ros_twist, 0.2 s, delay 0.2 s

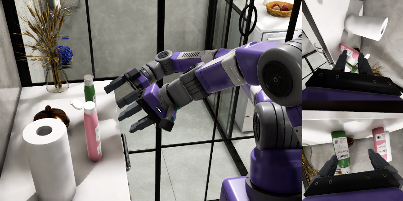R 383 -631 100, 88 33 -33, -35 94 0, 94. L 363 -331 215, 72 -27 -64, 60 -22 77, 35. Camera 431 416 791, -14 -82 -56, -99 16 0

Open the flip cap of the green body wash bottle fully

right_twist: {linear: {x: -0.001, y: -0.049, z: -0.007}, angular: {x: 0.00, y: 0.00, z: 0.00}}
right_gripper: {position: 0.094}
left_twist: {linear: {x: 0.000, y: 0.005, z: -0.014}, angular: {x: 0.03, y: 0.02, z: 0.03}}
left_gripper: {position: 0.035}
